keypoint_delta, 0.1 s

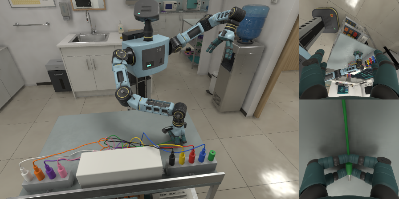R 144 743 648, 0 100 1, -39 -1 92, 0, tips 19 -5 105, 19 4 105, -19 11 107, -19 -11 107. L 409 348 977, -33 91 -23, 57 0 -82, 112, tips 19 66 131, 19 -66 131, -19 -66 131, -19 66 131. Base. Camera 734, 0 57 82, 100 1 0

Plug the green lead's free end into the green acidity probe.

R515501506500499501500499501t500513488i500482479m500477476r500523476 L500500500
